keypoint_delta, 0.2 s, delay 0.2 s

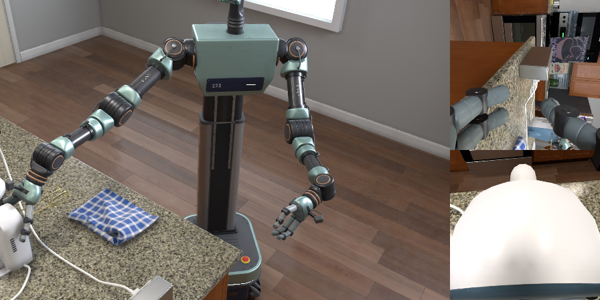R -593 1005 1018, -44 70 -56, -79 0 62, 126, tips 0 -75 145, 12 74 147, -12 74 147. L 224 1025 1068, -71 24 -66, -20 -97 -14, 28, tips 0 23 145, 12 -22 146, -12 -22 146. Camera 2061, 3 56 83, 100 -6 0

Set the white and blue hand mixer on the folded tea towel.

R500500500495500505504500497t500506501i500494500m500494500 L500500500t500500500i500499500m500499500
